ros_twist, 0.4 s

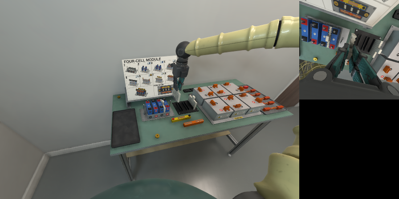R 707 -294 218, 0 -1 -100, 7 -100 1, 12. Base. Camera 134 -14 627, 75 -12 -65, -16 -99 0

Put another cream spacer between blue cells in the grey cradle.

twist: {linear: {x: -0.025, y: 0.249, z: 0.035}, angular: {x: 0.00, y: 0.00, z: 0.00}}
gripper: {position: 0.000}
cmd_vel: {linear: {x: 0.000, y: 0.000}, angular: {z: 0.000}}
